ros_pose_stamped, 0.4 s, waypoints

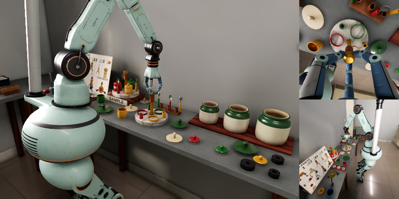R 385 -129 927, 0 0 -100, -12 -99 0, 24, tips 0 -20 146, 18 10 146, -17 10 146. Base. Camera -556 -777 1322, 76 54 -36, 58 -81 2
pose: {position: {x: 0.3846, y: -0.1294, z: 0.9268}, orientation: {x: 0.998, y: -0.060, z: -0.002, w: 0.001}}
gripper: {position: 0.0236}
thumb: {thumb_x: 0.0000, thumb_y: -0.0195, thumb_z: 0.1459}
index: {index_x: 0.0175, index_y: 0.0099, index_z: 0.1459}
middle: {middle_x: -0.0172, middle_y: 0.0096, middle_z: 0.1458}
base: {forward: 0.0000, left: 0.0000, turn_left: 0.000}

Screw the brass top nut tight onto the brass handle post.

pose: {position: {x: 0.3852, y: -0.1295, z: 0.9269}, orientation: {x: 0.859, y: -0.512, z: -0.002, w: -0.001}}
gripper: {position: 0.0086}
thumb: {thumb_x: 0.0000, thumb_y: -0.0056, thumb_z: 0.1392}
index: {index_x: -0.0007, index_y: 0.0007, index_z: 0.1361}
middle: {middle_x: 0.0002, middle_y: -0.0008, middle_z: 0.1359}
